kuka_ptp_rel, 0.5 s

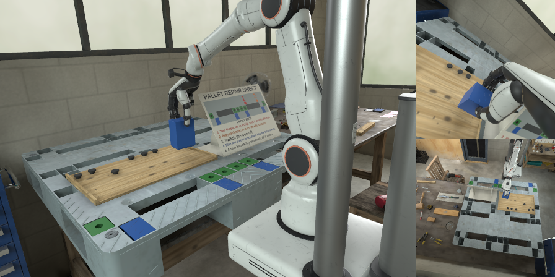R joints 8 9 100 -7 38 -13, 690 -65 1152, 2 0 -100, 99 -11 2, 55, tips 21 26 177, 34 102 178, 9 102 178, -14 61 79, -31 59 72. Torso joints 573. Base. Camera -249 589 1396, 73 -62 -28, -66 -75 -6

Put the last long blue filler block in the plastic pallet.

PTP_REL {A1 -4.48, A2 -18.46, A3 20.14, A4 -21.26, A5 1.75, A6 32.34}
GRIP(39.1)
SET_thumb({thumb_x -0.1, thumb_y -1.3, thumb_z 0.2})
